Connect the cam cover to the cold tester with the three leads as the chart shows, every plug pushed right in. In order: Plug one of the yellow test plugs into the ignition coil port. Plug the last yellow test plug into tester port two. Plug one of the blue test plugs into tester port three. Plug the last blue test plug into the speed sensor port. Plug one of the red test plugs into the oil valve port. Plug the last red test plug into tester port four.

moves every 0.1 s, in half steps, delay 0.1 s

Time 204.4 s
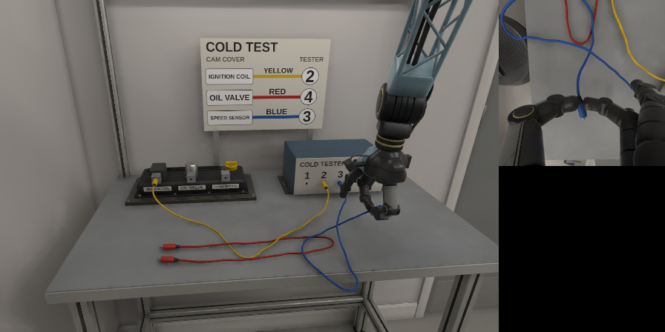C523 R572606425495599510473489596005t500483657i530594676m500511659r470594677e573441353

R376484499510452510500t500512493m500479487
R378486514510450512500t500514492m500477484e504502503
R380490524510450514500t500516490m500475481e511512518
R383494533510450514500m500474481e523520534
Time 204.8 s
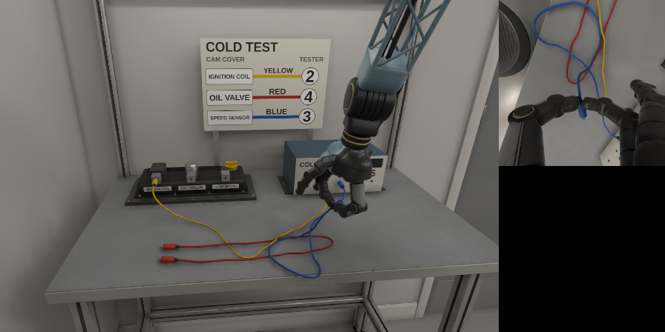C523 R546603426485598514443480580004t500484657i530594676m500511659r470594676e573440353

R385494541509450516500t500518490m500472480e530528548
R386496550507450517500
R387498556505450517500
R390502562505452517500
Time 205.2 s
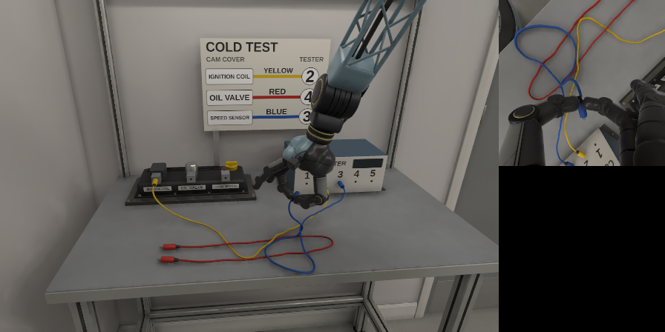C523 R522602434471595511422470554003t500485657i530594676m500511660r470594676e576448363

R391504567503454519500
R394508573501458518500
R395514581501460516500
R405520583502466514500
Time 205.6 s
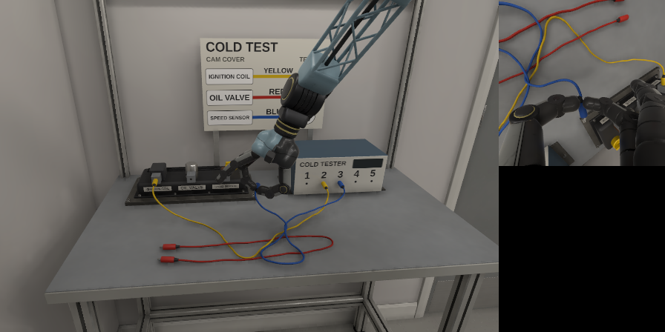C523 R500603447459591501412461527003t500485657i530594676m500511660r470594676e576464378

R419528580500474512500
R445530564501486508500m500471478
R469528541501494506500
R486518520
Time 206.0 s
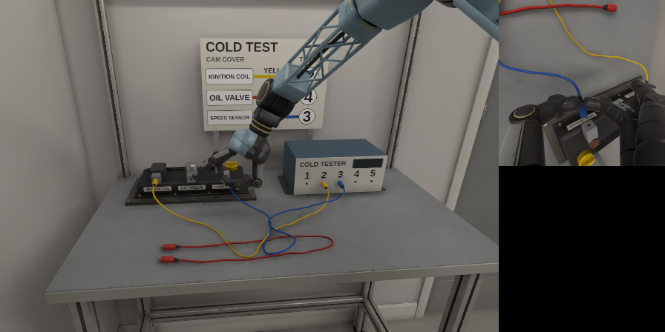C523 R484608461454589494411455512003t500485657i530594676m500511660r470594676e572481389

R500510510
Rt500514492i500499501m500474482r500498501
Rt500511494i500495502m500479486r500494502
R500500500t500507496m500484490
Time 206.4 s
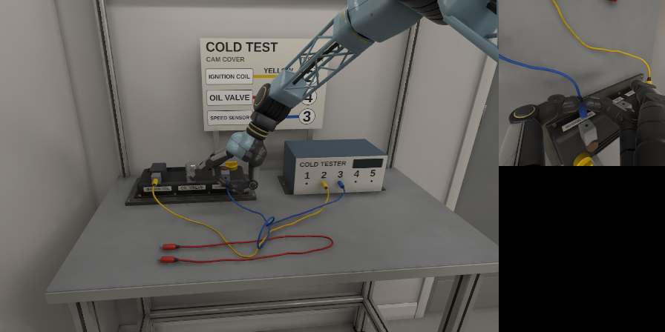C523 R484610463453588494412454511004t500485657i530594677m500511660r470594677e572483390

Ri500498501m500485491r500498501
Ri500502499r500502499
hold
Rt500508496i500503499r500503499
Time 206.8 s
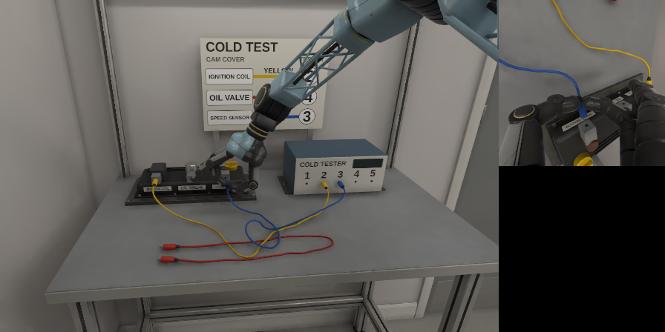C523 R484610463453588494412454512004t500484657i530591678m500511660r470591678e572483390

hold
hold
hold
hold
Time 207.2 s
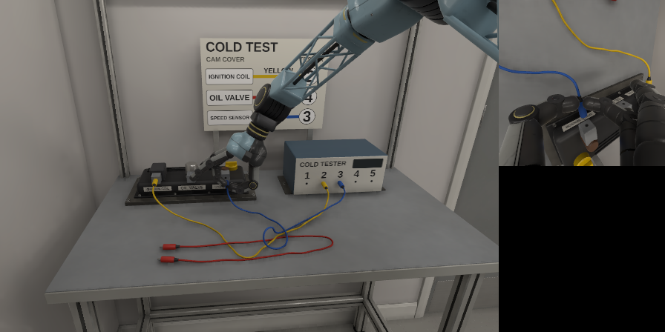C523 R484610463453588494412454512004t500484657i530594677m500511660r470594677e572483390

hold
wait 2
R500500502500500502500
R497500504497500504500
R499500506497502506500
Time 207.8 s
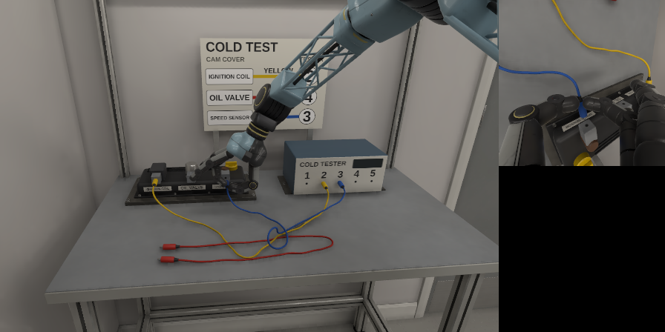C523 R484610463453588494412453512004t500484657i530594677m500511660r470594677e573484390

R497498506499502508500
R497498506499500508500
R499498504499500508500
R499500506497500506500
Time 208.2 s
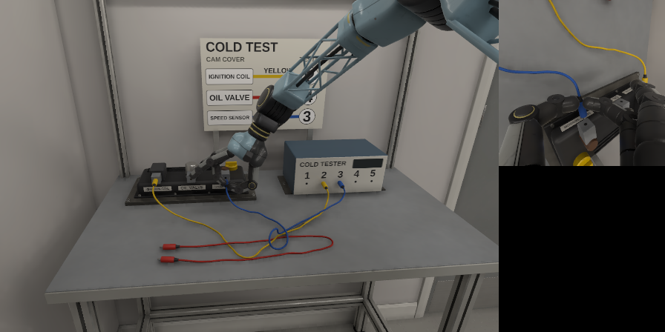C523 R483610464449585493415450513004t500484657i530594677m500511660r470594677e576486392

R499498506497502506500
R497498508
R498500510500500502500
R498500512
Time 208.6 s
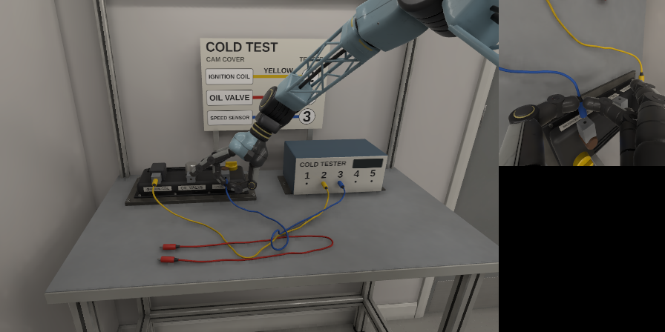C523 R483610466446584492416447514004t500484657i530594677m500511660r470594677e577488393

R498500512
R500500512
R500500500i500501500m500484490r500501499
R501500496t500510495m500482489
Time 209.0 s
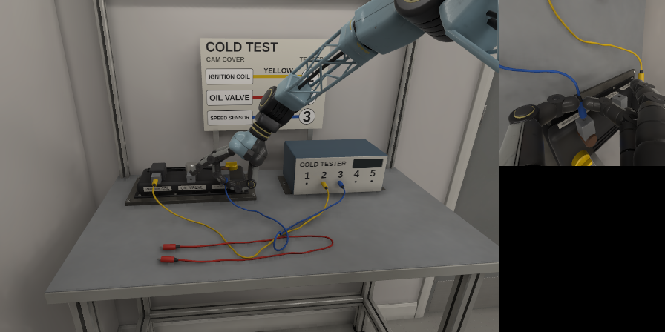C523 R482610468446584492416447514004t500484658i530594677m500511660r470594677e576489394

hold
hold
hold
hold
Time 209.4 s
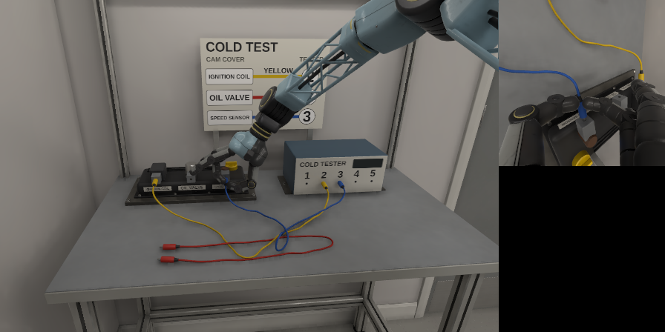C523 R482610467446584492416447514004t500484658i530595677m500511660r470594676e577489393

R501498506t500509496m500484490
R500498510t500508496m500485491
R500500514t500509495m500484490
R499500516t500511494m500481488
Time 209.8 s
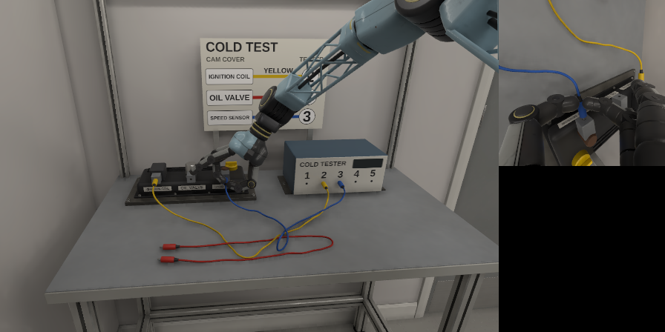C523 R482610468446584492416447514004t500483658i530595677m500511660r470594676e576490394

R499498518t500513492m500479485
R499498520t500515491m500476483
R501498520t500517489m500474481
Rt500518488m500472479
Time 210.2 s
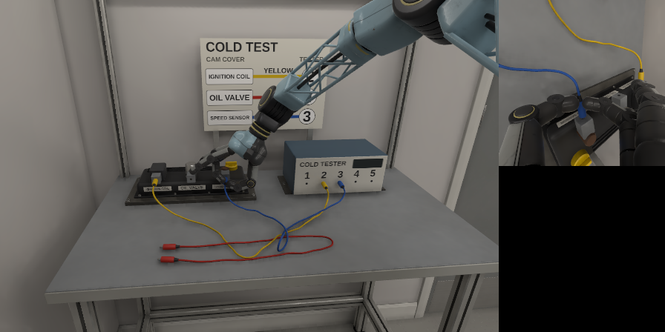C523 R482610468446584492416447514004t500483658i530595677m500510660r470594676e576491394

R501498518
hold
hold
R501498520
R500498524
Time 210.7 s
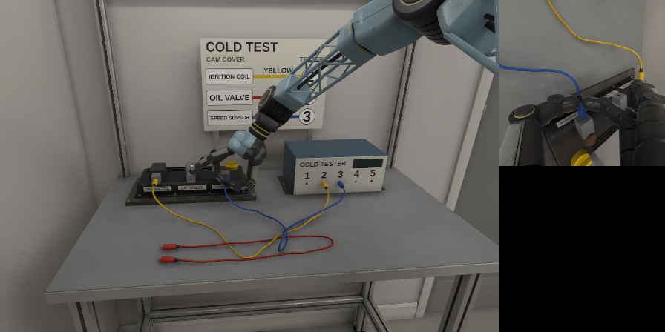C523 R482610468446584492416447514003t500483658i530595677m500510660r470594676e576491394

R502498527
R502498527
hold
hold
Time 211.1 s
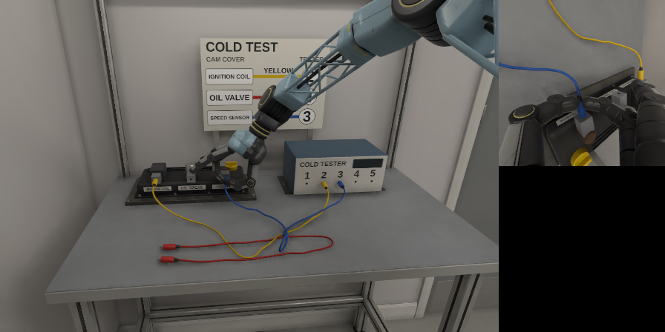C523 R482609469446584492416447514003t500484658i530595677m500510660r470594676e576491394

hold
hold
hold
hold
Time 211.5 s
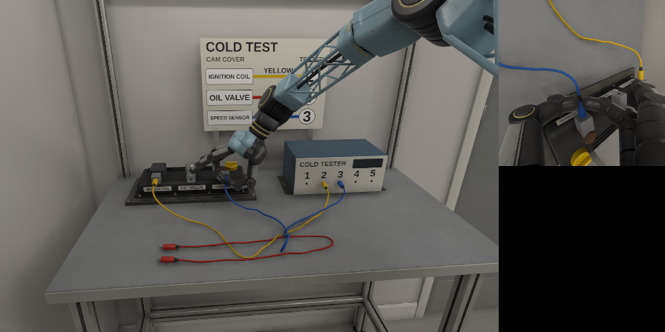C523 R482609469446584492416447514003t500484658i530595677m500510660r470594676e576491394

hold
hold
hold
hold
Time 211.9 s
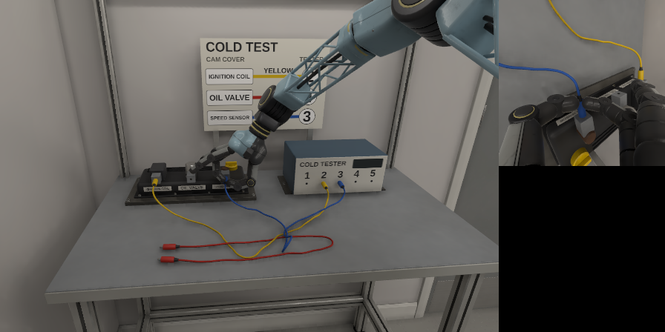C523 R482609469446584492416447514003t500484658i530595677m500510660r470594676e576491394

hold
hold
hold
hold
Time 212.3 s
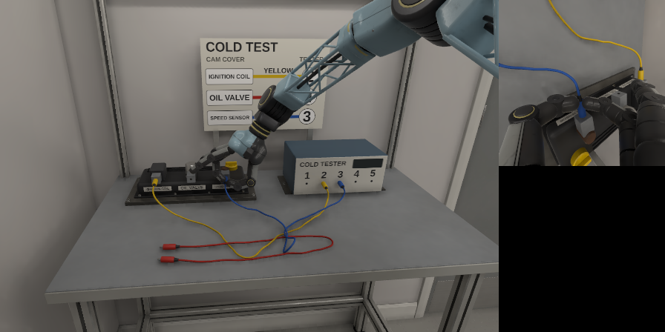C523 R482609469446584492416447514003t500484658i530595677m500510660r470594676e576491394

hold
hold
hold
hold
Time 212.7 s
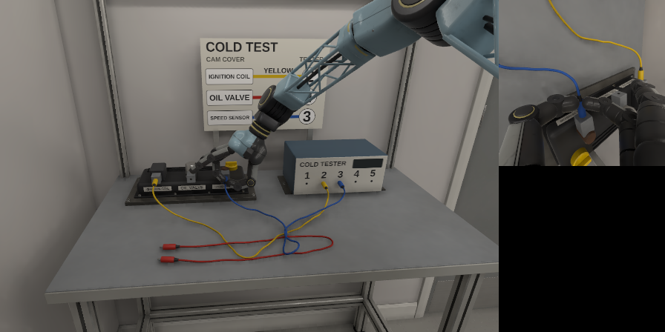C523 R482609469446584492416447514003t500484658i530595677m500510660r470594676e576491394

hold
R502500513t500511493m500482488
R503500505t500502499m500496498
Rt500499500m500500501
R501500504m500501500
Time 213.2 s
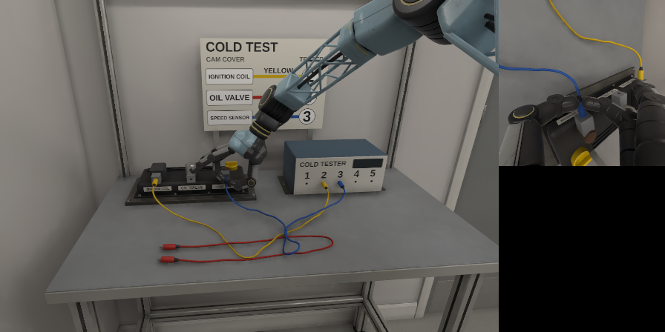C523 R482609469446584492416447514005t500483658i530595677m500511661r470594676e576490394

R502498502t500499500
R506494499t500499500m500501499
R509488495t500496500i500502499m500504499r500502499
R510484491t500492500i500514492m500510499r500514493
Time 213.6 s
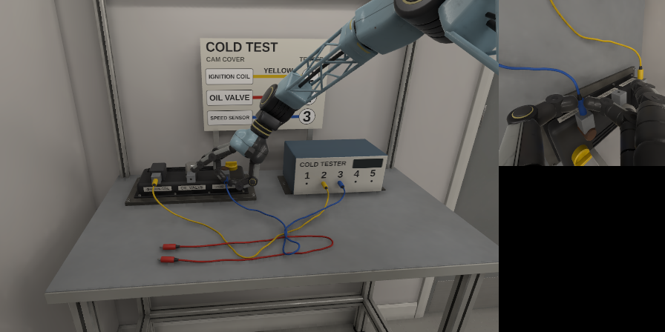C523 R483608469446584492416447514009t500481658i530595677m500513661r470595676e577489394

R506480487500498498500i500521488m500511499r500520489
R504476478500494498500t500496500i500522486m500507500
R496468463501482494500i500515489r500515489
R490462450502466488500t500501500i500507494r500512491
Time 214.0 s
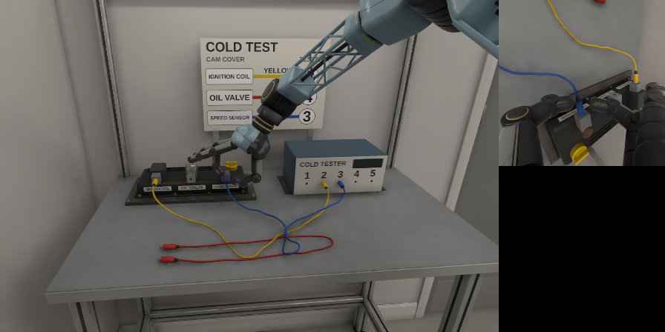C523 R484603465448585490415448509024t500475658i530617664m500523660r470614665e578484391

R478466437505452485500i500505496r500510492
R471480432507446483500m500499500
R467492433509442483500
R464498437509440483500i500505496r500501499
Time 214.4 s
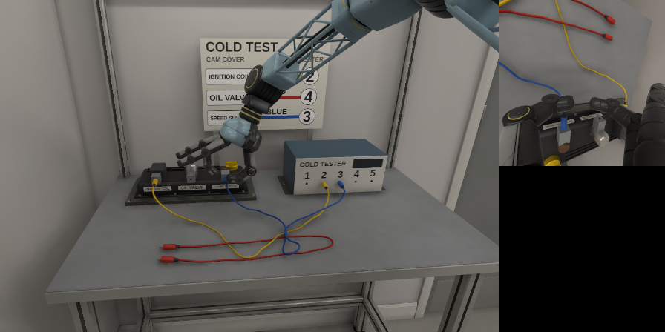C523 R479598452462590479413458475023t500476658i530621660m500522660r470624657e569480387

R463506441511440484500
R463512445513440484500i500503497
R463514445515440486500i500503497
R462514447516440489500
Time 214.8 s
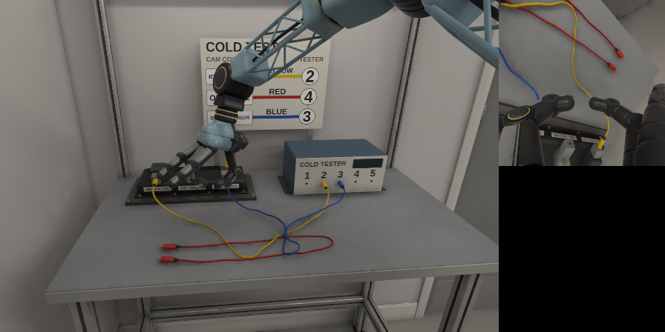C523 R473600440482595475428470438023t500476658i530622660m500522660r470624657e557481384

R462516447518440491500i500504496
R462516447518440491500
R463520445517440493500
R463524443519442495500
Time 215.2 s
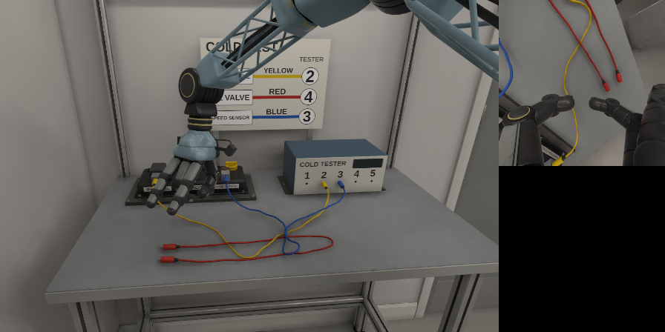C523 R465604430497598483460483410023t500476658i530622659m500522660r470624657e547479379

R463530443518442499500
R461536441518444501500
R466546450516450503500
R475552459514460502500
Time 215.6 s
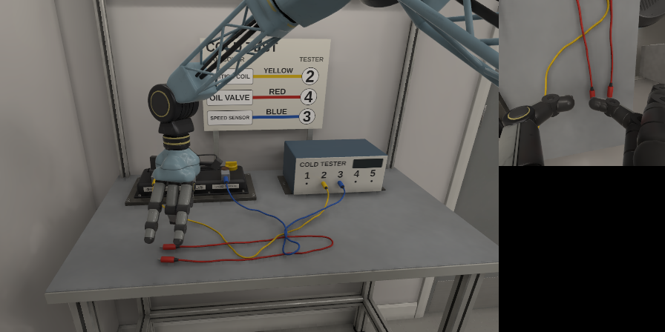C523 R458612418501600495498495400023t500476658i530622659m500522660r470624657e541477374

R486546475508476501500i500503497
R494534489504488501500
R498516498i500504496
hold
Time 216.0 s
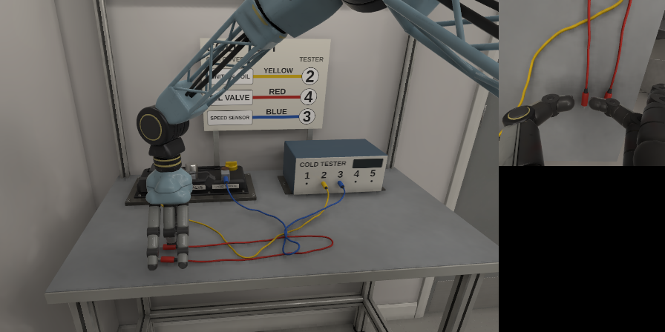C523 R456619415501600499510499401023t500476658i530621660m500522660r470624657e538479374

hold
hold
R500506500500502502500
R500516498500506502500
R501528496
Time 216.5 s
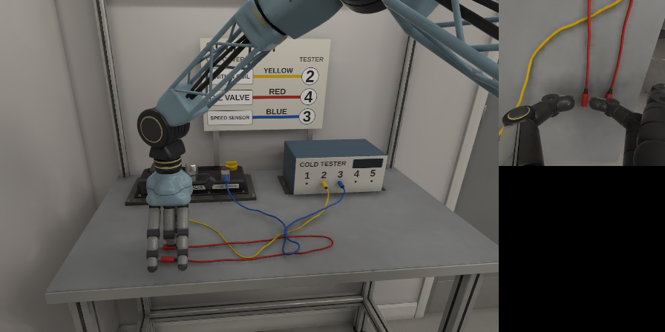C523 R456620415500600499508499400023t500476658i530621660m500522660r470624657e537480374

R498534498500506500500
R498530500
R500520500
R502512500
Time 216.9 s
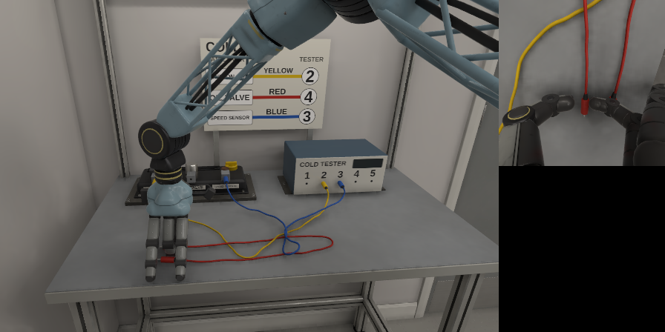C523 R456626415500600499506499400022t500476658i530621660m500521660r470624657e536483375

hold
R500508498500502500500m500502501
hold
R500502498m500501500
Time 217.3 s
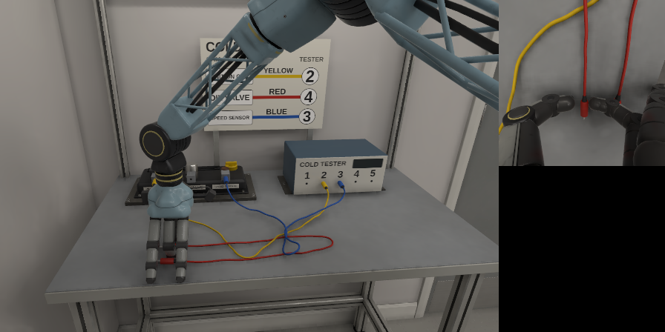C523 R456627415500600499505499400022t500476658i530621660m500522660r470624657e535484375

hold
hold
Rt500501500i500503497m500499500
Rt500504500m500495500
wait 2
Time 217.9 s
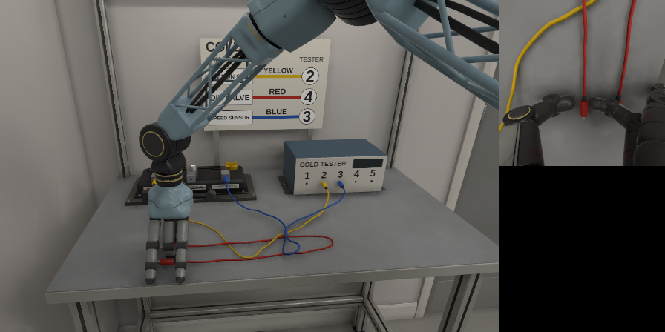C523 R456627415500600499505499400017t500478657i530621661m500519660r470624657e535484375

Rt500503501m500495501
Rt500503501
Rm500495501
Rt500504500m500495500
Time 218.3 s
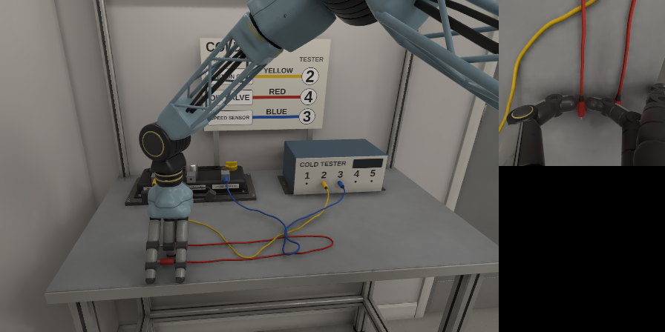C523 R456627415500600499505499400010t500481658i530620661m500514661r470624657e535484375

Rt500502498m500494497r500499501
Rt500509494i500501499m500484490r500494505
Rt500515490i500497503m500475482r500493506
Rt500517489i500493505m500473481r500492506
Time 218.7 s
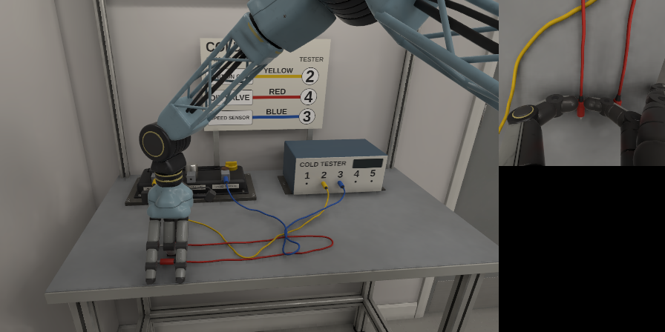C523 R456627415500600498505498400006t500483657i530620662m500512659r470620660e535484375

Rt500518489i500492506m500473482r500492506
R500498500t500517491i500492506m500474483r500492506
R500496502i500492506r500492505
R502488502i500492506r500492505
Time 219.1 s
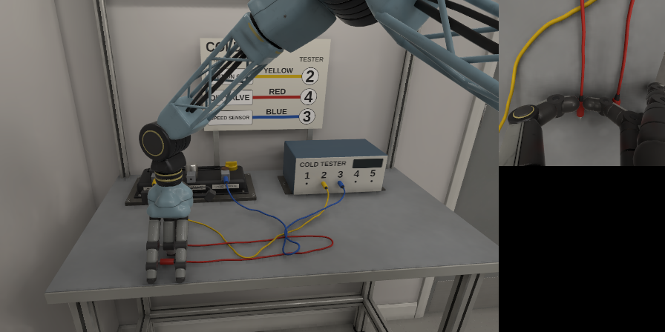C523 R456626414500600498505498400004t500484657i530615666m500511659r470614665e536484376

R502480502t500516490i500492505m500473481r500492505
R500472500i500494504r500492505
R500468500r500492505
R500470500i500495502r500492505
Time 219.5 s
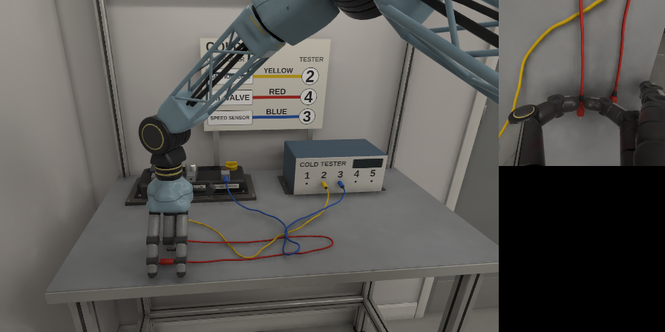C523 R456621415500600498505498400004t500484657i530607671m500511659r470604671e537480374

R500478500i500497502r500492504
Ri500497502r500493503
Ri500495502r500495502
Ri500498501
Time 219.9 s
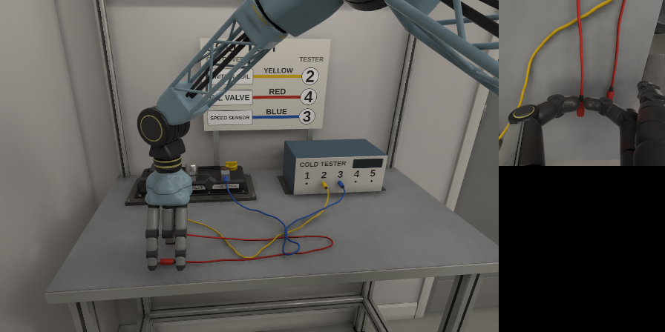C523 R456619415500600498505498400004t500484657i530602673m500511659r470596676e538479374

hold
R502496500i500497501
R502486502498502500500i500498501
R501472506498508502500
R500458522494522501500i500497501
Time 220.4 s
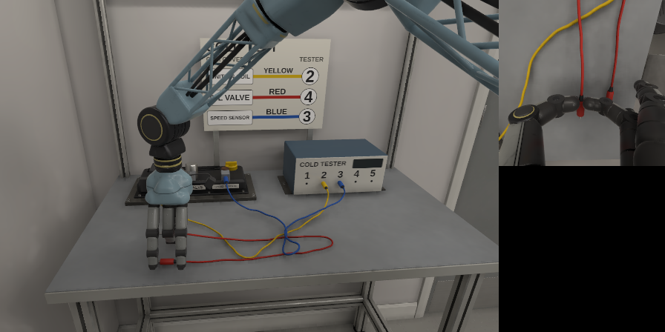C523 R456617415500600498504498400004t500484657i530599675m500511659r470595676e539478374

R502450537487538502500i500498501
R505454556481552503500
R505464564481560505500i500498501
R505472566481562507500
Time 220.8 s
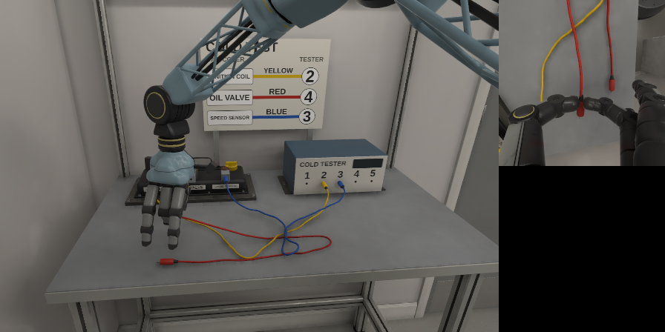C523 R456608423496599489475489404004t500484657i530597676m500511659r470595676e542480377

R506478562480562509500
R508482562482564511500
R508484562485564514500
R506488560487564516500
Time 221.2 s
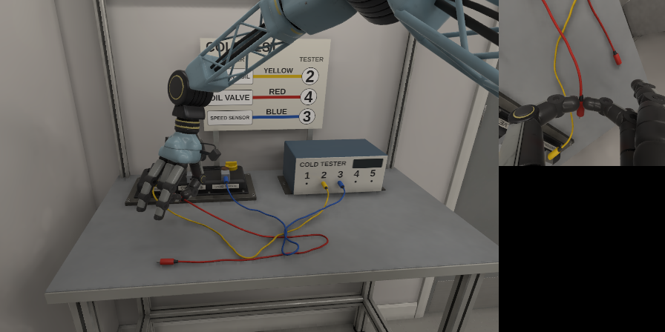C523 R457603436483597481437475426004t500484657i530595676m500511659r470595676e548484382

R506492562487564516500
R507500566489562518500
R505510568493560519500
R505524564495556517500
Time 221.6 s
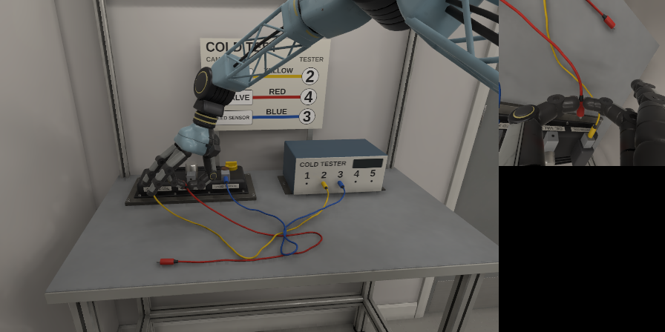C523 R458602449465592485415462463004t500484657i530595676m500511659r470595676e555486387

R501534555497546516500
R500536538500530510500
R500528522501514506500
R499514508
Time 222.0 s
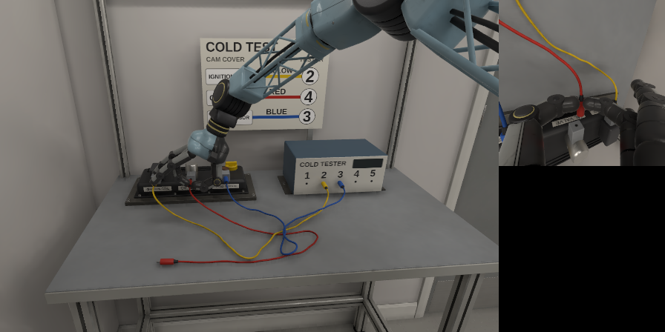C523 R458609459454588494412453489004t500484657i530595676m500511659r470595676e558490389

R499506504502502500500
hold
R498500500502500500500
hold
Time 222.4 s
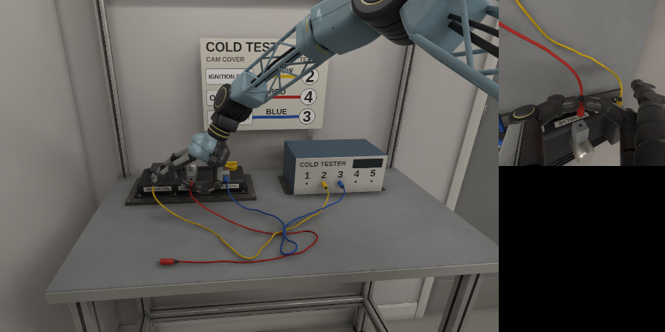C523 R458610460453588495412453490004t500484657i530595676m500511659r470595676e558490390

hold
hold
hold
R499500504
R499500508498500500500
